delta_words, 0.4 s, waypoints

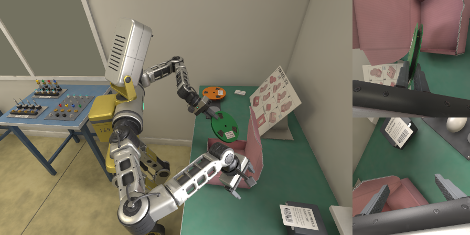R 200 653 375, 48 88 3, -61 36 -71, 100. L 149 652 750, 72 61 -34, -52 79 32, 11. Base. Camera 858, -5 64 76, 100 8 0

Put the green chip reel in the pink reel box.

R right 0 L right 17 down 67 near 94 tipnear 3 cw 21 close 3
